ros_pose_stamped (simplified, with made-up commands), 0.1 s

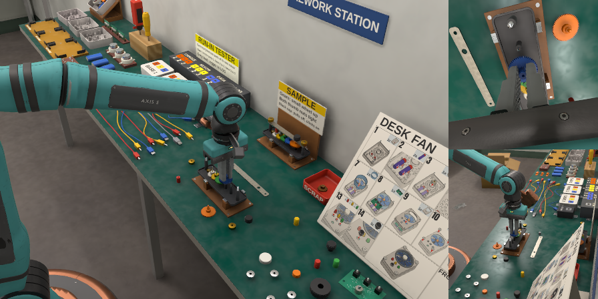R 568 -289 880, 0 0 -100, -96 26 0, 9. Camera -124 -869 1639, 61 52 -60, 64 -76 0
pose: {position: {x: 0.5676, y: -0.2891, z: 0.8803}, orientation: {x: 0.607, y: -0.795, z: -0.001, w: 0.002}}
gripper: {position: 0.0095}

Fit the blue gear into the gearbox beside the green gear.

pose: {position: {x: 0.5671, y: -0.2885, z: 0.8779}, orientation: {x: 0.607, y: -0.795, z: 0.000, w: 0.001}}
gripper: {position: 0.0005}
